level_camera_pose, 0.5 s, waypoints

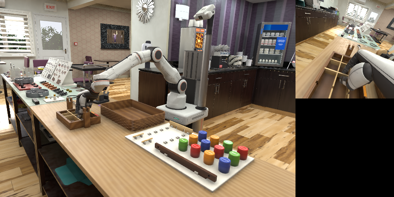R -419 429 1184, -28 95 -14, -56 -5 82, 0, tips 21 52 176, 23 79 178, 9 64 89, -14 61 79, -31 59 72. Base. Camera 1248, 1 25 97, 100 -3 0
R395607546472595486444495582000t500500500i500500500m500500500r500500500l500500500 B500500500

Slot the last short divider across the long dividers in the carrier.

R396601546472595486443495582004t500496500i499506500m499499512r500497511l500496508
